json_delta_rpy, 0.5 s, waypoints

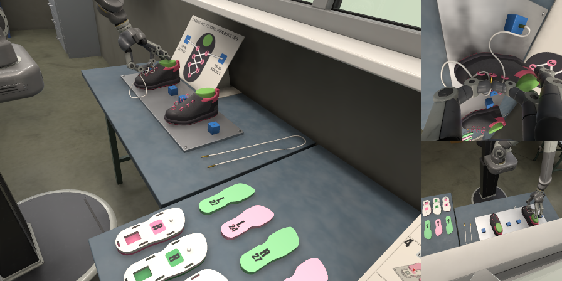R 593 94 96, 38 -28 -88, 92 3 39, 0, tips 0 -13 158, 30 97 175, 0 9 160, -30 97 175. Base. Camera 50 -923 532, 56 59 -58, 76 -64 9

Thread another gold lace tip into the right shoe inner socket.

{"arm": {"position": {"x": 2.3, "y": 5.9, "z": -2.0}, "rotation": {"roll": 1.8, "pitch": -0.9, "yaw": 0.1}, "thumb": {"thumb_x": 0.0, "thumb_y": 3.8, "thumb_z": -2.5}, "index": {"index_x": 0.0, "index_y": 0.8, "index_z": -0.7}, "middle": {"middle_x": 0.0, "middle_y": -4.6, "middle_z": -2.0}, "ring": {"ring_x": 0.0, "ring_y": -0.5, "ring_z": 0.0}}, "base": {"forward": 0.1, "left": 0.0, "turn_left": 0.0}}
